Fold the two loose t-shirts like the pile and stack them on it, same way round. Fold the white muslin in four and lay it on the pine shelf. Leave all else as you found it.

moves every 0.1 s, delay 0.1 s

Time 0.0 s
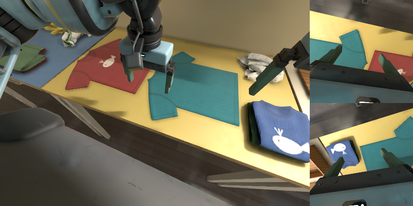C556 R568550284500600500408500539110e620508229 L496566311499600501408499539110e421523321 E523556

hold
E490499
E467496
E433492
E401488
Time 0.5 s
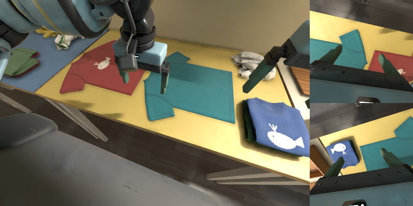C555 R564550289500600500405500532110e620508237 L490566310499600500405499532110e415523315 E519555

E379486
E372485
E382486
E408489
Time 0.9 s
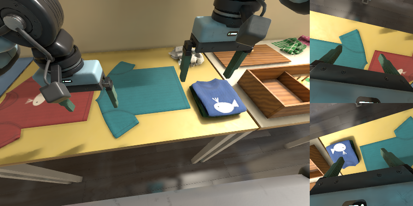C552 R528551311500600500402500482110e603509293 L453568294499600500402499483110e385525262 E490552

E444494
hold
hold
hold
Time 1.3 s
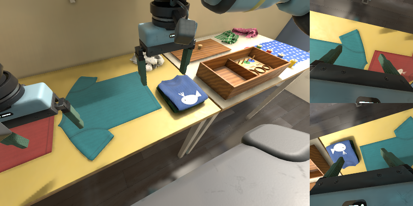C550 R507551315500600500409500458110e584510316 L439568280499600500409499458110e381525231 E475550

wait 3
E497499
E481492
E452480
E419467
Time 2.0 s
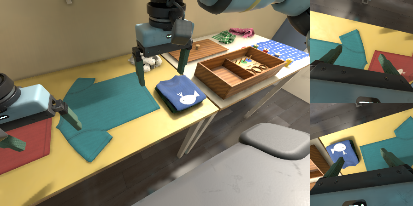C549 R503552315500600500411500454110e580510319 L437568277499600500411499455110e381525226 E473549

E394457
E388455
E401460
E432472
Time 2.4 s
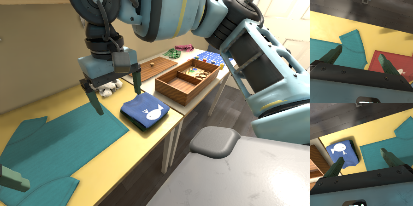C541 R472555308500600500434500425110e542513340 L424572249499600499433499425110e390529181 E452541

hold
hold
hold
hold
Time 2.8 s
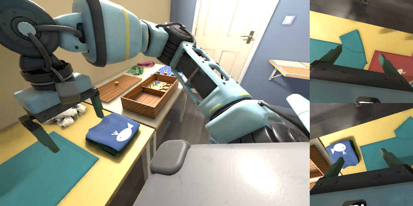C535 R454557299500600500453500412110e515516346 L421574229499600499452499412110e404531156 E438535

hold
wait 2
E491488
E471463
E448434
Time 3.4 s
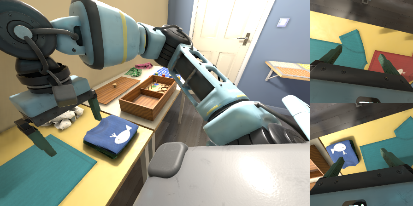C534 R453558297500600500455500411110e513516346 L421574227499600499454499411110e406531154 E437534

E435418
E440423
E460448
hold
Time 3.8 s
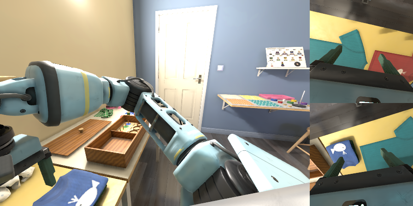C515 R437565282500600500478500402110e483524344 L423582207500600499477499403110e427539132 E423515

hold
hold
hold
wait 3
E509501
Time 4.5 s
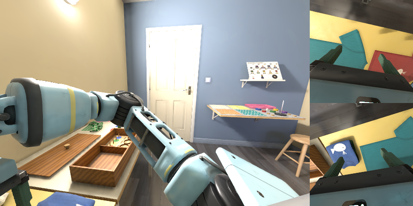C512 R435567280500600500482500402110e478525343 L424583204500600499482499402110e431540128 E420512

E527502
E550504
E575507
E599509
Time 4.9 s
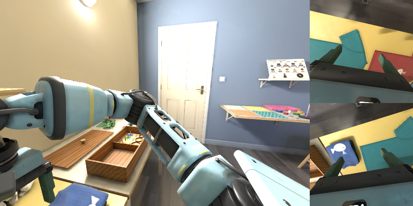C513 R445566290500600500465500406110e499525345 L422583217500600499465499406110e415540142 E430513

E621511
E640512
E655513
E668514
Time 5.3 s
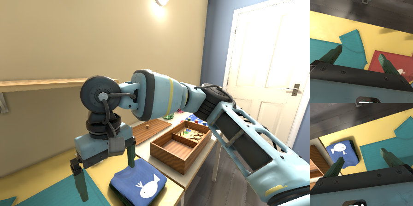C515 R481565309500600500426500433110e554524333 L427582255499600500426499433110e386539191 E458515

E676515
E680516
E680516
E676515
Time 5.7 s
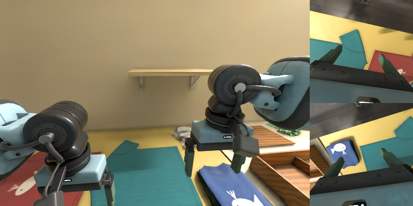C519 R544564300500600500400500502110e613522267 L467580298499600500400499503110e394537280 E501519

E668514
E656513
E640512
E620511
